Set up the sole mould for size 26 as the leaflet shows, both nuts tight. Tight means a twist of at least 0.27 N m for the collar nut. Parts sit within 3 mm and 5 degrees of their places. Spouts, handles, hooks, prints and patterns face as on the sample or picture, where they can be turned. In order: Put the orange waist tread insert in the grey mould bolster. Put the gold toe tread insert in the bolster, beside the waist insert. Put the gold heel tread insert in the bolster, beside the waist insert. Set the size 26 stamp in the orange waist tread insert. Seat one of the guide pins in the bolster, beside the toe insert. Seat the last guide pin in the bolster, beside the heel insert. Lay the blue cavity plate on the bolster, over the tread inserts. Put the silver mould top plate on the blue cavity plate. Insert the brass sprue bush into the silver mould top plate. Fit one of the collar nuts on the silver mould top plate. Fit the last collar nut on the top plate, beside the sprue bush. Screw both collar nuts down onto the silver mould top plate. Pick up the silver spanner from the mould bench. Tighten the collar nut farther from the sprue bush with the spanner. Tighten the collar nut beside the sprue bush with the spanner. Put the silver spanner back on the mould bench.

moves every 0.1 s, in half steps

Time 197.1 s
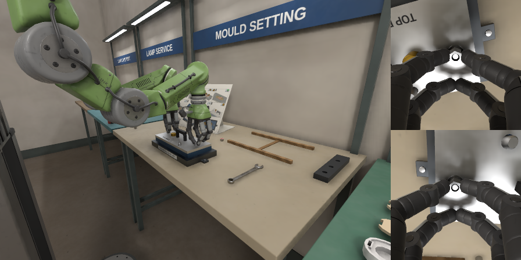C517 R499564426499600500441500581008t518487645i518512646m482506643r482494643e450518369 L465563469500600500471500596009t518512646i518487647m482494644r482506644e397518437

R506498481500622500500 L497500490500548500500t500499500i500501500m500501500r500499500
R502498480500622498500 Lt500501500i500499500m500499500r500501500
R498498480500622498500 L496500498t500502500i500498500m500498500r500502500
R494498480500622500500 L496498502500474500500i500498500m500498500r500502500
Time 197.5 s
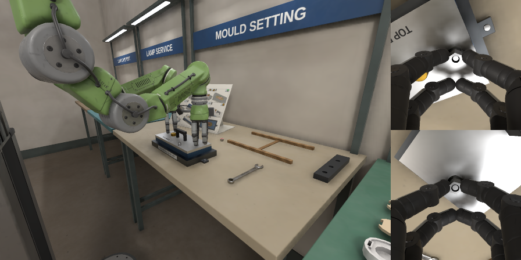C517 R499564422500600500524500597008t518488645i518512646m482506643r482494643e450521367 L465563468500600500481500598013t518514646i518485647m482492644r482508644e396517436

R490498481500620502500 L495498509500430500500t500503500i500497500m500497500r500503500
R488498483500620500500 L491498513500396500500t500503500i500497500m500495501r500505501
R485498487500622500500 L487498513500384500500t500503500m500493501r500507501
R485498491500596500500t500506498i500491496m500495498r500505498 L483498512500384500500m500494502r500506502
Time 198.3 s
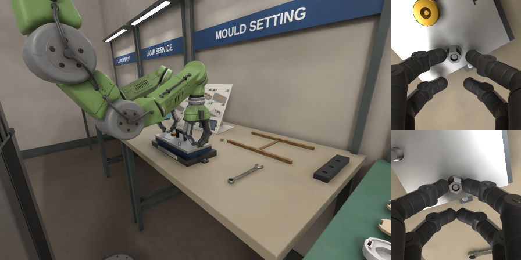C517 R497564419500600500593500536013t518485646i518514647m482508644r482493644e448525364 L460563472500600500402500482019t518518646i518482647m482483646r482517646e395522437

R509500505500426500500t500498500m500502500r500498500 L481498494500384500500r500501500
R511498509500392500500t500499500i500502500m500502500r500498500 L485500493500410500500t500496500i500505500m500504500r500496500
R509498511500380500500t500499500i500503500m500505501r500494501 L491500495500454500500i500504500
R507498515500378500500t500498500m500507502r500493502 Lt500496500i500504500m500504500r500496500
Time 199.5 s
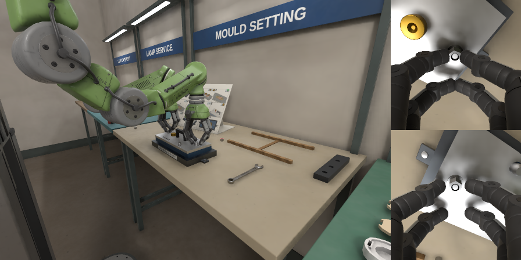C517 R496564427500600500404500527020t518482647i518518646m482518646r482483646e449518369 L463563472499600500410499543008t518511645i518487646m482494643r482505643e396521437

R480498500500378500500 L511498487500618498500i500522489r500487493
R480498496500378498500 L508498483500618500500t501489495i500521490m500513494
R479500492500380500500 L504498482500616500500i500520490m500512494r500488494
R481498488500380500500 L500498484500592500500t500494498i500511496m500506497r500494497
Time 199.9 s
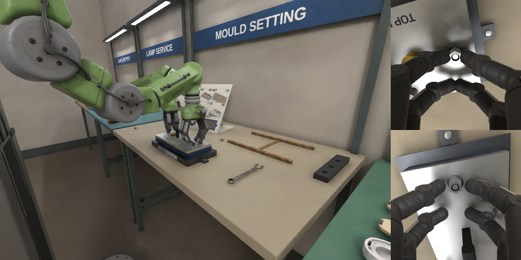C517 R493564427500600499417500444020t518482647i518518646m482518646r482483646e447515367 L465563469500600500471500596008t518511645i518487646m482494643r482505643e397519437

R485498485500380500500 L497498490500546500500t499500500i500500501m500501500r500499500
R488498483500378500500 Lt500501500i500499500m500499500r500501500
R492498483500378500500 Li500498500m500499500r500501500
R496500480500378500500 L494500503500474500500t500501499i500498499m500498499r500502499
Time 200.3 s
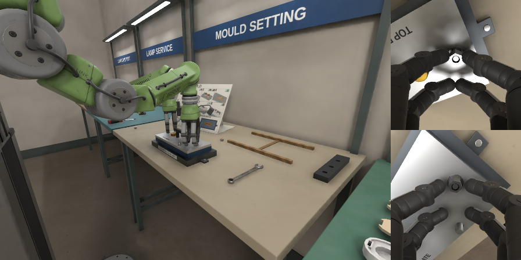C517 R490563424500600500490500401020t518482647i518518646m482518646r482483646e444513363 L465563468500600500481500598012t518513646i518485646m482492643r482507644e397519436

R500500480500378500500 L495500511500430500500t500502500i500498500m500498500r500502500
R504500482500380500500 L491498515500396500500t500502500i500498500
R508498483500380500500 L489498513500384500500i500499500m500496501r500505501
R507498487500404500500t500505500i500496500m500495500r500504500 L485498509500384500500t500502500i500499500m500494502r500507502
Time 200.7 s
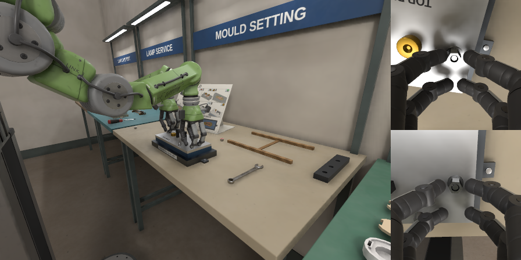C517 R492564420500600500568500427020t518482647i518518646m482518646r482483646e443510361 L463563471500600500421500561016t518515645i518483646m482489644r482511644e397520437

R503498494500450500500 L483498508500384500500t500502501
Rt500505500m500495500r500504500 L482498506500384500500
R498498500500502500500t500502499i500498499m500497499r500503499 L482500502500384500500m500498501
R496498502500526500500t500509496i500487495m500487495r500512495 L482500496500384500500i500499500m500498501r500502501
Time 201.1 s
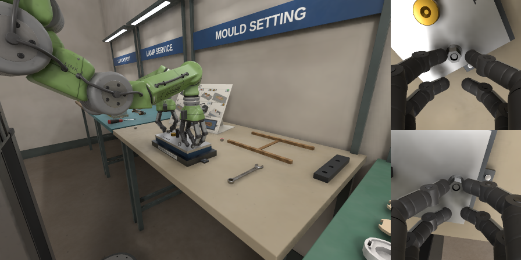C517 R492564420500600500575500434011t518487646i518514646m482512646r482488646e443509360 L460563472500600500402500482018t518517646i518483646m482485645r482515645e395523437

R493498507500568500500t500515493i500478490m500479490r500521490 L481498492500384500500t500501500m500497501r500502501
R491498511500600500500t500516493i500478490m500481490r500519491 L485498493500410500500t500495500i500504500m500502501r500498501
R491498515500610500500i500480491m500486493r500514493 L493498495500454500500t500495500m500503501r500497501
R494498517500612498500t500513494i500482492m500488494r500512495 Lm500504500r500496500
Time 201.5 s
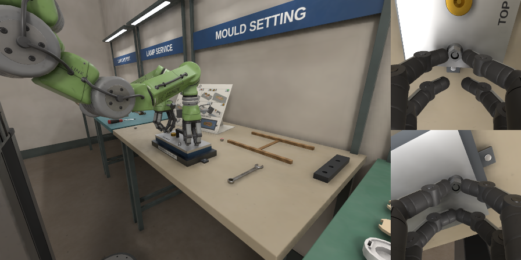C517 R491564422500600500517500401008t518489646i518512646m482505643r482494643e444511362 L458563471500600500423500436012t518513646i518485646m482486647r482514647e393525436

R498498516500614498500t500512495i500484493m500490495r500510496 Lm500502499r500498499
R501498516502614500500t500511495i500485493m500491496r500509496 L502500502500526500500t500493497i500510496m500510496r500490496
R505498514502614500500t500510496i500486494m500493497r500508497 L506500503500570500500t500488494i500518492m500517492r500483492
R507498513500614500500t500509496i500487495m500494497r500506497 L513498505500602500500t500487494i500519491m500516492r500484492
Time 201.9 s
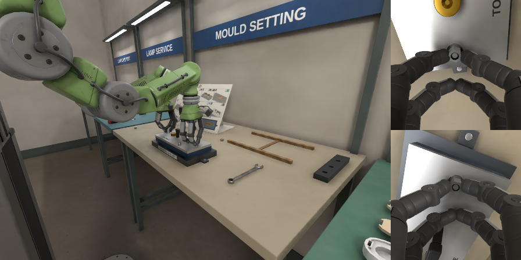C517 R492564426500600500439500420008t518488646i518512646m482506644r482494644e445514365 L459563472500600500407500463008t518511645i518486646m482494643r482506643e394524437

R511498511500614500500t500508497i500489496m500495498r500505498 L516498502500616500500i500519492m500512495r500488495
R513498507500614500500i500490496r500504498 L516498499500618500500m500511495r500489495
R515500505500614500500t500507497m500496498 L515498493500618500500t500489496i500518493m500510496r500490496
R514500501500614500500i500491497m500497499r500503499 L513498491500616500500t500490496i500517493m500509496r500491496
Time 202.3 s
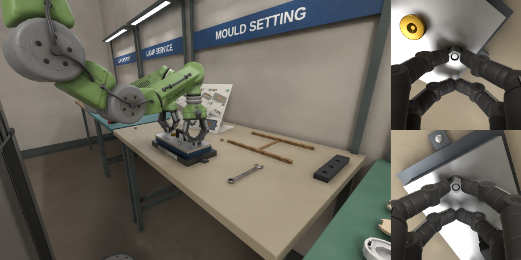C517 R495564428500600499401500489009t518488646i518513646m482506644r482494644e448516368 L463563472500600500410499544008t518511646i518487646m482494643r482506643e396522437

R514498497500614500500t500506498r500502499 L511498487500616500500t501491497i500516494m500508497r500492497
R514498495502614500500i500492497 L508498483500618500500t501493497i500513495m500506498r500494498
R513498491500614500500m500497499 L504500482500618500500t501494497i500511495m500504498r500496498
R511500487500614500500i500493497m500498499 L500500484500592500500t500497499i500506498m500502499r500498499
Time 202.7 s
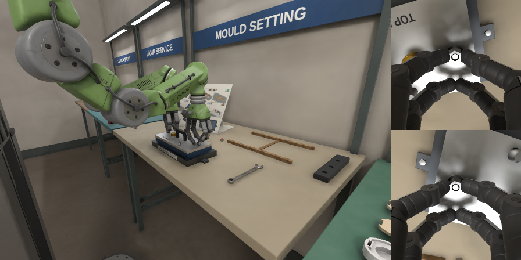C517 R498564426499600500424500565009t518488647i518513646m482506644r482493644e450518369 L465563469500600501471499596008t519511646i518487646m482494644r482506644e397520437

R509500485500614500500t500505498r500501500 L497500490500546500500t499499500i500500501m500501500r500499500
R506498483500614498500i500494498m500499500 Lt499500500i500499500m500499500r500501500
R502500484500614500500 Lt500501500i500498500m500499500r500501500
R498500482500612500500 L494500503500474500500t500502499i500498499m500498499r500502499
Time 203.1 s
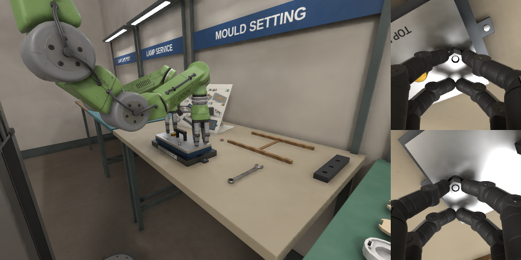C517 R499564423500600500495500600009t518487647i518513646m482507645r482493644e450521368 L465563468500600501481499598012t518513647i518484647m482492644r482508644e397519436

R496500482500614500500i500495498m500499499r500501500 L493498509500430500500t500502500i500497500m500497500r500503500
R497500486500590500500m500500499 L493498511500420500500t500504500i500497500m500496500r500505500
R497498492500546500500t501504499 L497498506500454500500i500499500m500494501r500506501
R498498498t501505498i499494498 Lm500494502r500506502
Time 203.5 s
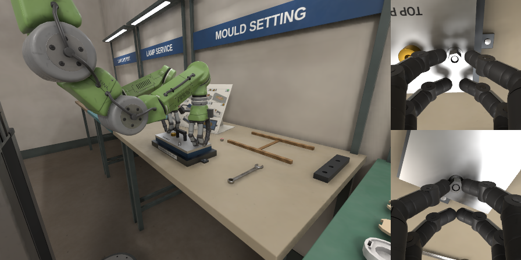C517 R499564421500600500545500589010t518488647i518513646m482507644r482493645e449522366 L464563470500600500443499582019t518517646i518482646m482487644r482513644e397520437

Ri499493497m500498499r500502499 Lt501501500m500494502r500505502
hold
R496498496500524500500t500506498 L496498502500476500500t500501500r500503501
R491498491500568500500t500507497i499492497m500497499r500503499 L491498507500430500500t500501500
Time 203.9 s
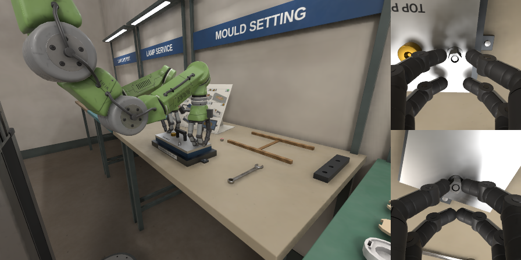C517 R499564421500600500555500583010t519487647i518513646m482507644r482493644e449523366 L464563470499600500434499575020t518518646i518482646m482483646r482517646e397520437

R491500491500576500500t500503499i500496499m500498500r500501500 L485498509500396498500
R493500495500544500500t501500500i500499500m500501500r500499500 L483498508500386498500
Rt500499500i500501500 L480500504500384500500
Rt500499500i500502500m500502500r500498500 L482500502500384500500
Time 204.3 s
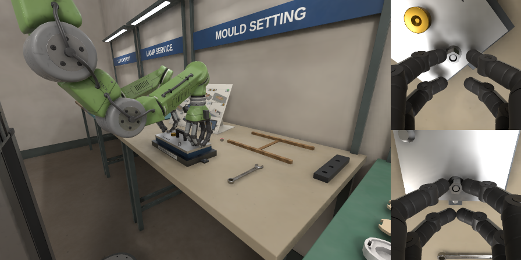C517 R498564420499600500576500564012t519486647i518514646m482508644r482492644e448524365 L460563472500600500400500503020t519518646i518482646m482483646r482518647e395523437

R502498502500472500500t500498500i500502500m500503500r500497500 L482498498500384500500
R507498507500428500500t500497500i500503500m500504500r500497500 L483498494500384500500
R507498511500398500500r500497500 L487498493500410500500t500495500i500504500m500504500r500495500
R505500514500386500500t500498500i500501500m500504501r500495501 L493500495500454500500
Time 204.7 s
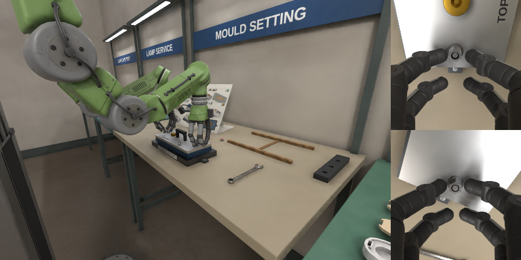C517 R499564422499600500534501594018t519483647i518517646m482512644r482489644e450522366 L458563471500600500422500437016t519516647i518484646m482484646r482516647e393525436

R501498516500384500500m500505502r500494502 Lt500495500i500504500r500495500
R498498516502384500500i500501500m500505502 Lt500497499i500504499m500504499r500496499
R494498517502384500500m500504501r500496501 L502498500500526500500t500492496i500513494m500512495r500487494
R491498515500384498500 L506498503500570500500t500486493i500521490m500520491r500480490
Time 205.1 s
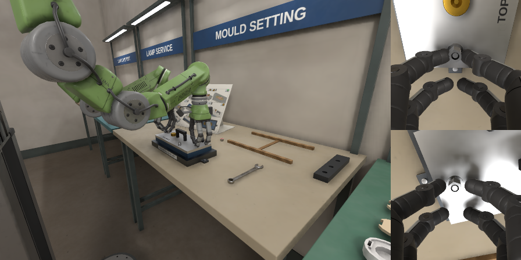C517 R499564425499600500453500588020t519482647i518518646m482517646r482483646e450520368 L458564471500600500416500446009t519512646i518487646m482493644r482506644e393525436

R487498513500384498500m500502501 L513498505500602500500
R485500509500382500500 L514498503500616500500t500488495i500521491r500487494
R486498505500408500500 L516498497500618500500r500488494
R492498501500454500500 L515498493500618500500t500489496i500520492m500511495r500488495
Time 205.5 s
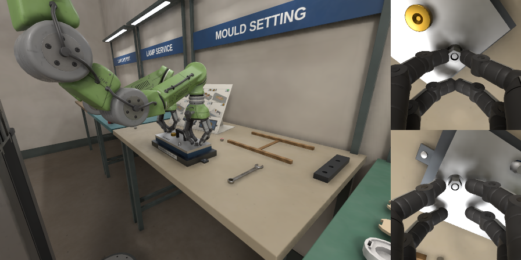C517 R497564428500600499407500536020t519482647i518518646m482518647r482482646e449518369 L462564472500600500403500523008t518511645i518487646m482494643r482505643e396523437

L513498489500618500500t500490496i500519492m500510495r500489495
L511498487500618500500t500491496i500518492m500509496r500491496
R498496498502500500500 L508498483500618500500t500493497i500515494m500507497r500493497
L504498482500618500500t500494497i500513494m500505498r500495498
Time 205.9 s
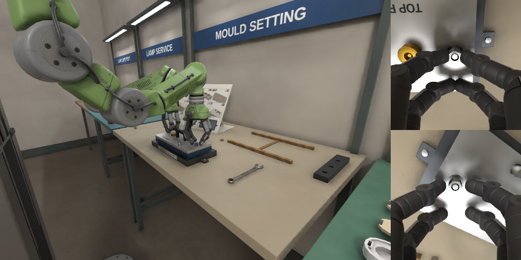C517 R497564427500600500406500534020t519482647i518518646m482518647r482482646e449518369 L465563470500600500453500588008t518511646i518487646m482494643r482505643e397520437

R498498498 L500498484500594500500t500497499i500507498m500503499r500497499
L497500490500548500500t500499500i500499500m500501500r500499500
L496500496t500500499m500499500r500501500
Lt500501500i500498500
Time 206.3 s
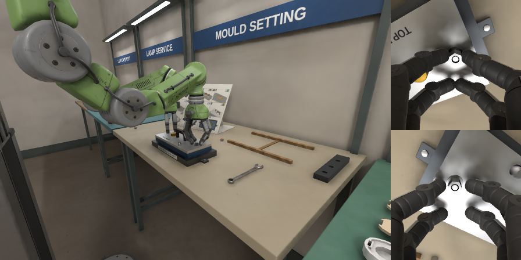C517 R496564427500600500406500534020t519482647i518518646m482518647r482482646e449518369 L465564468500600500482500598011t518512646i518485647m482492644r482507644e397520436

L496498502500474500500t500501499i500498499m500498499r500502499
L495498509500430500500t500502500i500497500m500498500r500503500
L491498513500396500500t500503500m500497500r500503500
L487500515500384500500i500499500m500497500r500504500
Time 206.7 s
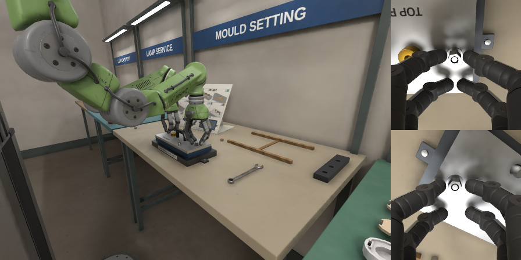C517 R497564427500600500406500534020t519482647i518518646m482518647r482482646e449518369 L464564470500600500435500576017t518515646i518482646m482490644r482510644e397521437

L485498511500384500500t500503500m500495501r500506501
L483498508500384500500m500494502r500506502
L482498504500384500500
L482500500500382500500
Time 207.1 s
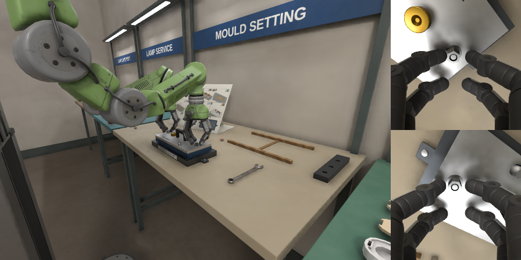C517 R497564427500600500406500534020t519482647i518518646m482518647r482482646e449518369 L461563472500600500400500503019t518517646i518482646m482484645r482515645e396523437

L482500496500384500500t500500501r500502501
L481500492500384500500t500501501m500499501
L485498493500410500500t500496501i500504501m500503501r500497501
L492498497500454500500t500495500
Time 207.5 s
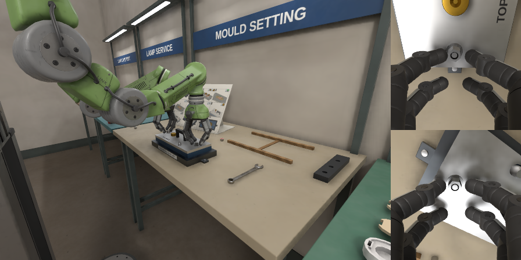C517 R497564427500600500406500534020t519482647i518518646m482518647r482482646e449518369 L458563471500600500422500437016t518516647i518484647m482485647r482515647e393525436

Lt500495500i500505500m500504500r500496500
Lt500496498i500505498m500505498r500495498
L502500500500526500500t500493497i500511495m500510496r500490496
L508500503500570500500t500499500i500503499m500500501r500500501
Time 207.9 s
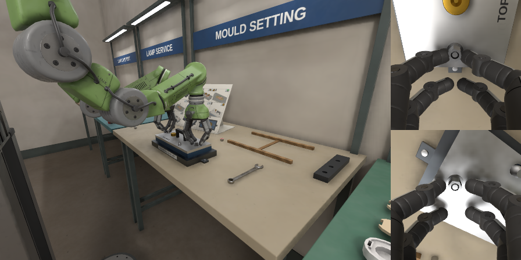C517 R497564427500600500406500534020t519482647i518518646m482518647r482482646e449518369 L458564472500600500416500446009t518512646i518486646m482492644r482508644e393525436

L514498503500602500500t500498500i500504499m500500501r500500501
L516498500500616500500t500495498i500510496m500504498r500496498
L516498497500618500500t500492497i500514495m500509496r500491496
L515500493500618500500t500495498i500511496m500505498r500495498
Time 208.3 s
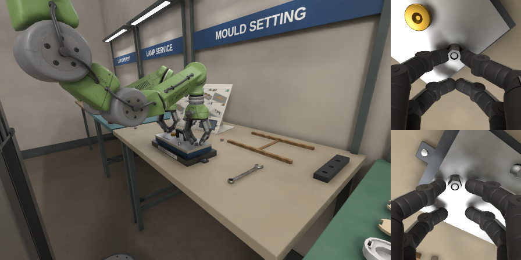C517 R497564428500600500406500534020t519482647i518518646m482518647r482482646e449518369 L462564472500600500403500523009t518511646i518486647m482494644r482506644e396523438

L513500489500618500500t500496499i500509497m500501500r500499500
L511498485500618500500t500497499i500507497m500499500r500501500
L508498483500618500500t500498499i500506498m500498500r500501500
L504500484500618500500t501499499i500505498r500502500
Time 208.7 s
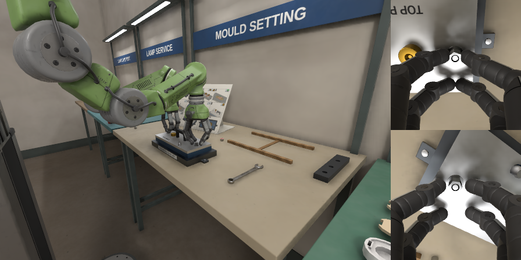C517 R497564427500600500406500534020t519482647i518518646m482518647r482482646e449518369 L465564470500600500452500588010t518512646i518486647m482492644r482508645e397521437

L503500486500594500500t500499499i500502499r500501500
L499498492500548498500t500499500i500501500m500501500r500499500
Lt499500500i500499500m500501500r500499500
L500500500500500500500t500501500i500498500m500499500r500501500
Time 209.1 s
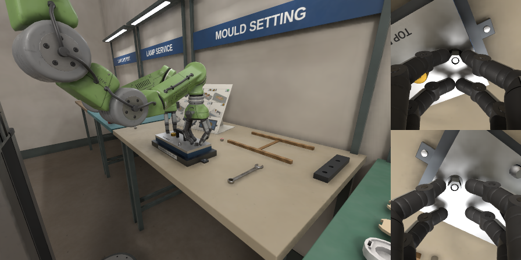C517 R496564427500600500406500534020t519482647i518518646m482518647r482482646e449518369 L465564468500600500482500598011t518513647i518485647m482492644r482508645e397520436

L498500504500474500500t500502500i500497500m500497500r500503500
L495498509500430500500t500503500i500496500m500496500r500504500
L491498513500396500500t500504500i500496500m500494501r500507501
L487498513500384500500m500494502r500507502
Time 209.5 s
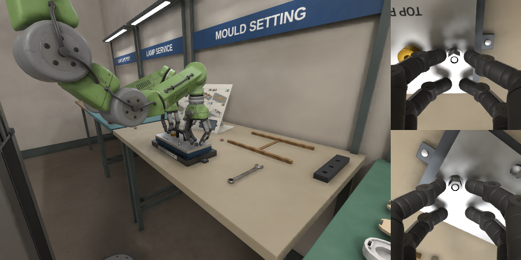C517 R497564427500600500406500534020t519482647i518518646m482518647r482482646e449518369 L464564471500600500435500576019t518517647i518481647m482487645r482513645e397521437

L485498511500384500500t500502500i500501500m500494502
L482500506500384500500i500501500r500503501
L482498504500384500500r500502500
L482498500500384500500
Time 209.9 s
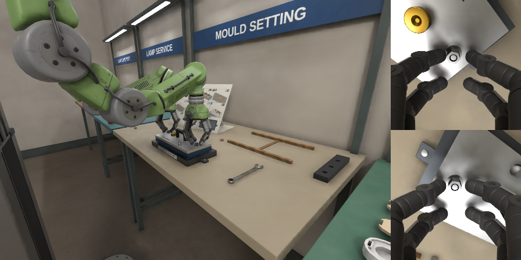C517 R497564427500600500406500534020t519482647i518518646m482518647r482482646e449518369 L461563472500600500400500503020t518518647i518482647m482483646r482517646e396523437

L482498498500384502500m500499500r500501500
L481500494500384500500
L485500493500408500500t500495500i500505500m500505500r500496500
L491500495500454500500m500505500
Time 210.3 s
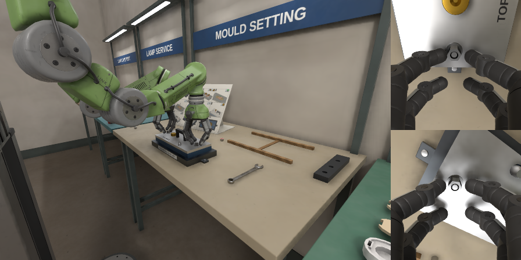C517 R497564427500600500406500534020t519482647i518518646m482518647r482482646e449518369 L457564471500600500422500437016t518515647i518483647m482484647r482516646e393525436

Lt500495500i500505500m500505500r500496500
L500498498t500498499i500504498m500503499r500497499
Lt500494497i500512495m500510496r500490496
Li500510496m500508497r500492497
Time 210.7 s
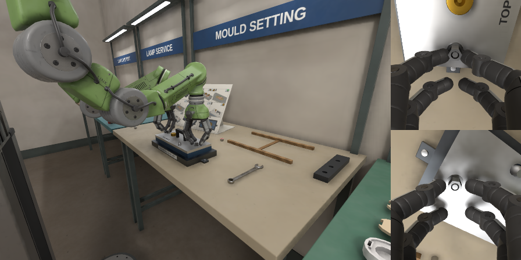C517 R497564427500600500406500534020t519482647i518518646m482518647r482482646e449518369 L457564471500600500423500436009t518512646i518486646m482492644r482509644e393525436

Lt500496498i500508497m500505498r500495498
Lt500494498i500512496m500505498r500495499
Lr500496499
L502498498500526500500t501493498i500513495m500506498r500494498
L508498501500570500500t501493497i500514494m500506497r500494497
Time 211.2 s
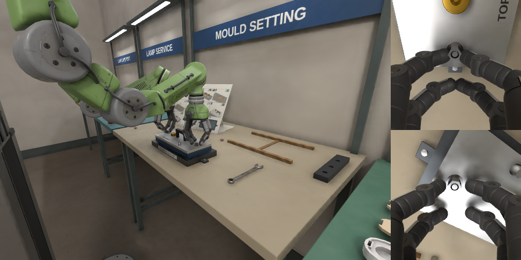C517 R496564428500600500406500534020t519482647i518518646m482518647r482482646e449518369 L458564472500600500416500446008t518510646i518486646m482494644r482507644e393525436

L514498503500602500500
L516498499500616500500t500494498i500513495m500504498r500496498
L516498495500618500500t500496498i500511496m500503499r500498499
L515498491500618500500i500511496m500502499
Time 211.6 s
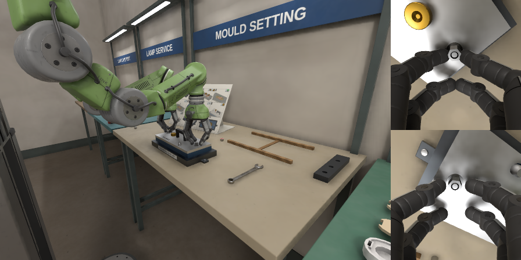C517 R497564428500600500406500534020t519482647i518518646m482518647r482482646e449518369 L462564473500600501403500523009t518511646i518485647m482494644r482507644e396523437

L513500487498618500500t500497499i500510497m500501500r500499500
L509500485500620500500r500499500
L506500483500620500500i500509496
L504500484500620500500m500501499
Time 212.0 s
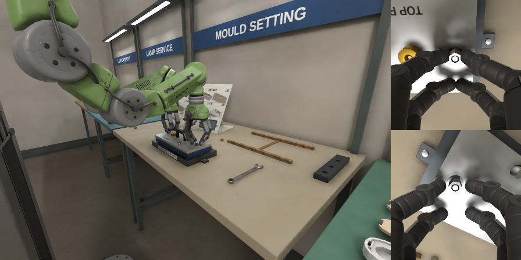C517 R497564427500600500406500534020t519482647i518518646m482518647r482482646e449518368 L464564470500600500453500588009t518511646i518486647m482493644r482507644e397521437

L503500486500594500500t500498499i500504498r500499499
L499500494500548500500t500499500i500500501m500500501r500499500
L498500498t500501500i500499501m500499500r500501500
L498500500500500500500t500502500i500498500m500498500r500502500
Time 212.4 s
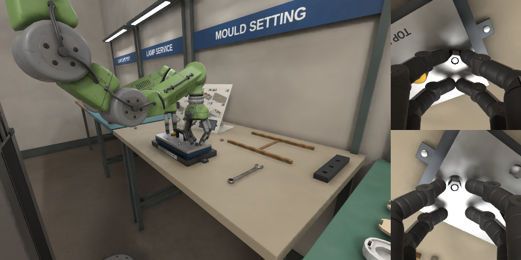C517 R496564427500600500406500534020t519482647i518518646m482518647r482482646e449518369 L465564468500600500482500598011t518512646i518485647m482492645r482508644e397520437

L498498502500474500500t500503500i500498500m500497500r500503500
L495498509500430500500t500503500i500497500m500497500r500504500
L491498513500396500500t500503500i500496500m500496500r500504500
L487498513500384500500t500503500i500498500m500494501r500505501
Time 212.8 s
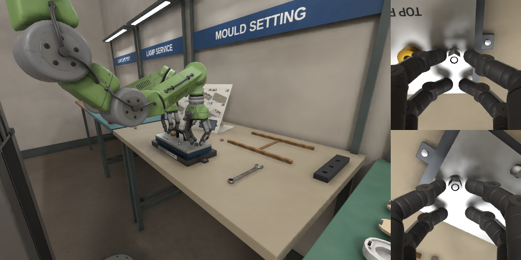C517 R497564427500600500406500534020t519482647i518518646m482518647r482482646e449518369 L464564471500600500435500576019t518516646i518481647m482489644r482512644e397521437

L485498511500384500500m500494502r500505502
L483500508500384500500m500495502r500505502
L482498504500382500500t500501500
L480498500500382500500m500498500
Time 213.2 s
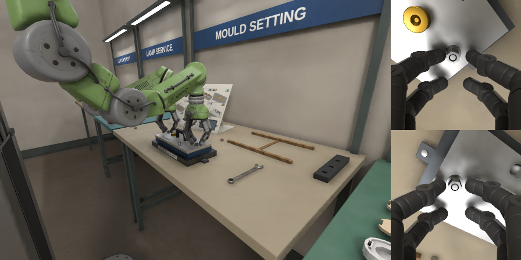C517 R497564427500600500406500534020t519482647i518518646m482518647r482482646e449518369 L460564472500600500400500503021t518518646i518481647m482483646r482517646e396523437

L482498496500384500500i500501499
L483500494500386500500m500499500
L487500493500410500500t500495500i500506499m500504500r500496500
L491498495500454502500i500505500
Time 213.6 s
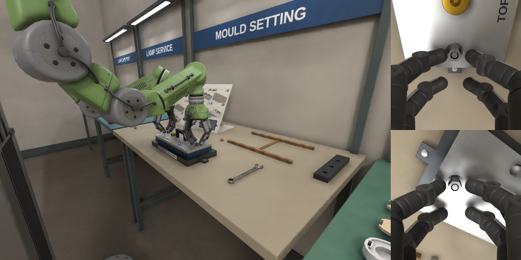C517 R497564427500600500406500534020t519482647i518518646m482518647r482482646e449518369 L457564471500600500422500437015t518516647i518484646m482484646r482516646e393526436

Lt500495500m500504500r500496500
L500500498500500500500t500498499i500503499m500503499r500497499
L502500500500526500500t500493496i500513494m500511495r500489495
L506500503500568500500t500492496i500514494m500512495r500488495
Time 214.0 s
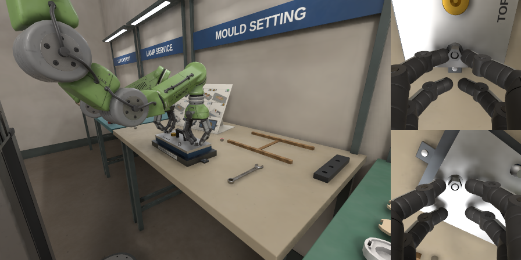C517 R497564427500600500406500534020t519482647i518518646m482518647r482482646e449518369 L458564472499600500416500446009t518511645i518486646m482492644r482508644e393525436

L512498503500602500500t500494497m500509496r500491496
L516498500500616500500t500492497i500518492m500509496r500491496
L516498495500620500500t500490495i500521490m500512494r500488494
L515498491500620500500t500489495i500523489m500514493r500486493
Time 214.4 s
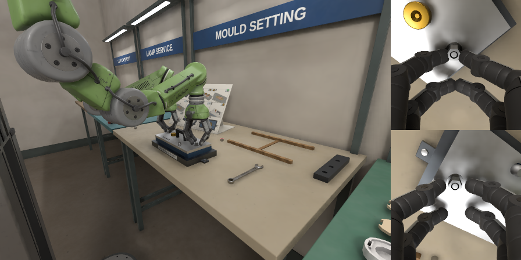C517 R497564428500600500406500534020t519482647i518518646m482518647r482482646e449518369 L462564473500600501403499523008t518510644i518486646m482494643r482506643e396523437

L513498487498620500500t500488494i500525487m500515492r500485492
L508498483498620500500t500489495i500524488m500514493r500486493
Re502502502 L504500480498620500500i500523489m500513493r500487493e500484496
Re502504504 L502500478500618500500t501490495i500522489e497484492
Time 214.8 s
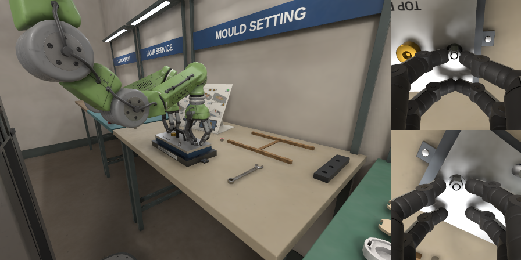C517 R497564427500600500406500534020t519482647i518518646m482518647r482482646e449518368 L465564470500600500452500588008t517510645i518486646m482494643r482505643e397521437

L496500480500594500500t501495498i500512496m500507497r500493497
L493500489500548500500t500499500i500500501m500501500r500499500
Lt500499499i500499500m500499500r500501500
L494500499t500500499i500497500m500499500r500501500
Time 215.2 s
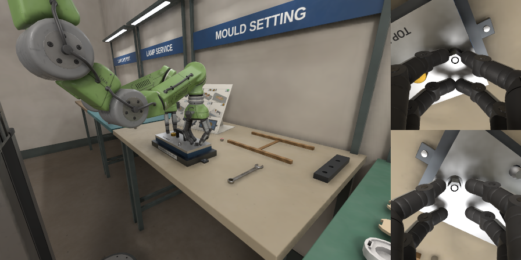C517 R496564427500600500406500534020t519482647i518518646m482518647r482482646e449519369 L464564468500600501482500598011t518512645i518485646m482493643r482507643e397520436

L496500502500480500500t500501499i500497499m500498499r500502499
L497498508500442500500i500497500m500498500r500502500
L495498511500414500500t500501500i500499500
L491498511500404500500t500502501m500495502r500505502
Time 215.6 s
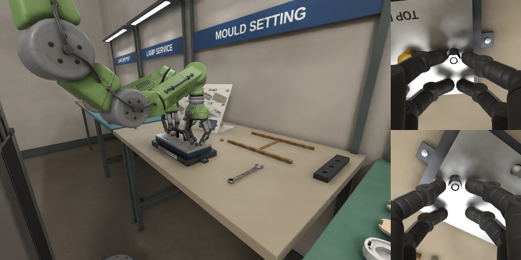C517 R497564427500600500406500534020t519482647i518518646m482518647r482482646e449519369 L464564470500600500442500581014t518513645i518483646m482491643r482509643e397520437

L489498509500404500500t501504501m500493502r500507502
L487498507500404500500i500500501m500494502r500507502
L488498505500426500500t501498501i500499500m500500502r500500502
L494498503500462500500t500497501i500499500m500501502r500499502
